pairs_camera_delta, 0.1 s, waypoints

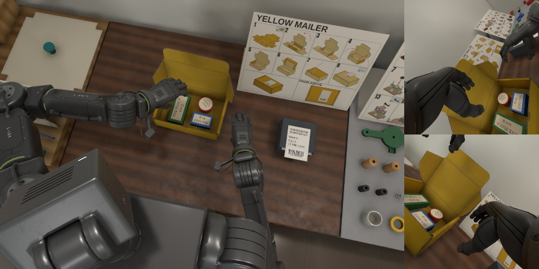R 103 -21 957, -3 -19 98, 1 -98 -19, 59, tips 13 3 105, 18 75 105, 4 75 105, -10 76 102, -23 77 91. L -76 -104 879, 20 1 98, -78 60 16, 44, tips 13 -11 104, 17 -68 106, 3 -68 106, -11 -68 102, -24 -70 92. Base. Camera 1830, 0 -29 -96

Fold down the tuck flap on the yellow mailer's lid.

R: position x=-40 y=+15 z=+16 rotation rx=+6.5 ry=+0.9 rz=+7.3 grip=-1 thumb thumb_x=+0 thumb_y=+0 thumb_z=+0 index index_x=+0 index_y=-1 index_z=+0 middle middle_x=+0 middle_y=-1 middle_z=+0 ring ring_x=+0 ring_y=+0 ring_z=+0 | L: position x=+10 y=-31 z=-33 rotation rx=-0.1 ry=+1.5 rz=-11.4 grip=+1 thumb thumb_x=+0 thumb_y=+0 thumb_z=+0 index index_x=+0 index_y=+0 index_z=+0 middle middle_x=+0 middle_y=+0 middle_z=+0 ring ring_x=+0 ring_y=+0 ring_z=+0 little little_x=+0 little_y=-1 little_z=+0 | base forward=+0 left=+0 turn_left=+0.0
